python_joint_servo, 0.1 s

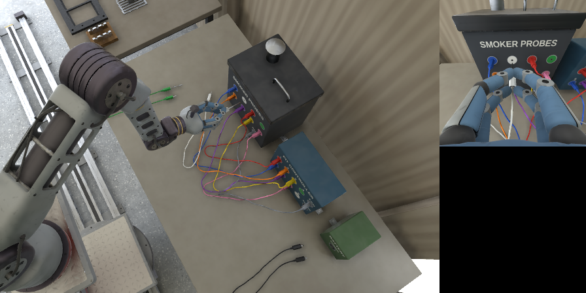R joints -24 64 116 22 -70 89, 759 188 185, 94 3 -35, 4 -100 1, 0, tips 19 -4 148, 18 7 148, -18 8 148, -18 -9 147. Torso joints 615. Base. Camera 538 -224 1175, 15 29 -95, 88 -47 0
arm.servo_j([-0.423, 1.110, 2.029, 0.388, -1.215, 1.562])
arm.gripper.move(0.000)
arm.move_thumb(0.019, -0.004, 0.148)
arm.move_index(0.018, 0.007, 0.148)
arm.move_middle(-0.018, 0.008, 0.148)
arm.move_ring(-0.018, -0.009, 0.147)
torso.move(0.615)
base.move(0.000, 0.000, 0.000)

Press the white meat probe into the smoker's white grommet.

arm.servo_j([-0.420, 1.111, 2.023, 0.386, -1.210, 1.560])
arm.move_thumb(0.019, 0.008, 0.142)
arm.move_index(0.018, -0.011, 0.139)
arm.move_middle(-0.018, -0.008, 0.140)
arm.move_ring(-0.018, 0.007, 0.140)
